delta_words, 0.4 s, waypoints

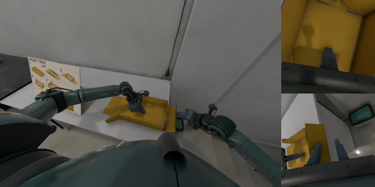R 235 470 279, -23 73 64, 83 50 -26, 37. L 17 517 335, 45 88 -10, -23 1 -97, 0. Base. Camera 535, 0 72 69, 100 0 0

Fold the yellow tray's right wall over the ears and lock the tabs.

R left 38 up 15 away 13 tipaway 0 open 23 L left 3 down 15 near 2 tipleft 1 B500500500
